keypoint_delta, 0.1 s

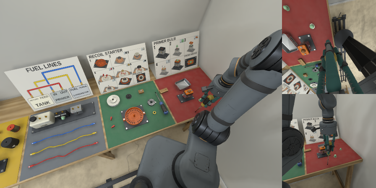R 405 633 345, 0 100 0, 77 0 -63, 34. Camera 772, 0 84 54, 100 0 0

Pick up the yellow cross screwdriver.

R489499495499500500499500500
